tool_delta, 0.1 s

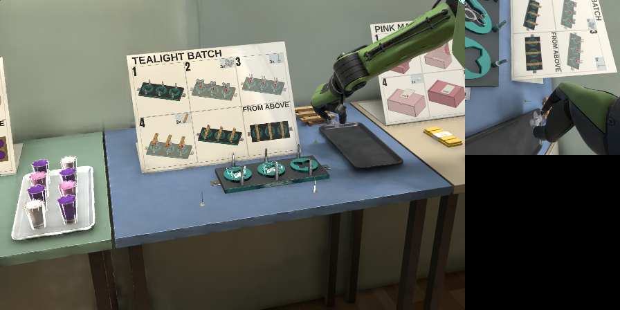R 254 562 1359, 42 80 42, -76 6 64, 15, tips 15 27 125, 15 69 126, 7 43 68, -10 41 61. Base. Camera 648, -1 44 90, 100 3 0

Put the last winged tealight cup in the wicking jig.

R524496482491501483486t500505499i501495499m500500501r500500500 B500500500
